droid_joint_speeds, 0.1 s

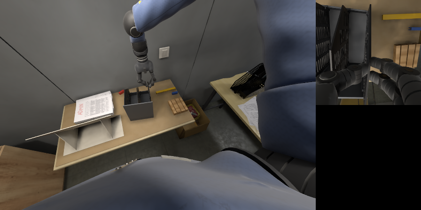R joints 117 12 -123 109 -61 22 -93, 660 13 1200, -8 -9 -99, 12 -99 8, 0, tips 0 -10 175, 15 10 177, -15 9 178. Torso joints 927. Base. Head -5 56. Camera 129 -10 1730, 55 -5 -83, -9 -100 0

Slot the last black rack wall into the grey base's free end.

[-0.03, 0.01, -0.01, 0.02, 0.00, -0.07, 0.08, 1.00, 0.000, 0.000, 0.000, 0.000, 0.000, 0.000, 0.000, 0.000, 0.000, 0.000, 0.000, 0.000, 0.00, 0.00, 0.00]
